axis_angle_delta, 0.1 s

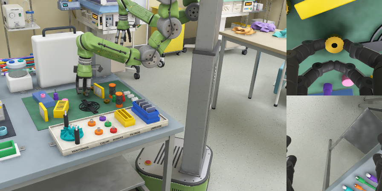R 443 -194 117, 0 0 -100, 1 100 0, 126, tips 18 -74 147, 18 74 147, -18 74 147, -18 -74 147. L 411 413 26, 10 9 -99, -63 77 0, 19, tips 18 18 146, 18 -18 146, -18 -5 141, -18 5 141. Base. Camera -283 1585 650, 28 -86 -43, -95 -32 3

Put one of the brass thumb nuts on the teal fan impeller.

right position: 0.0 0.0 0.0
left position: -1.2 2.3 2.5; rotation: 0.00 -0.02 1.00 10.0; gripper: 0.5; thumb: 0.0 -2.4 -1.1; index: 0.0 3.4 -1.8; middle: 0.0 1.9 -1.1; ring: 0.0 -2.0 -1.1
base: 0.0 0.0 0.0
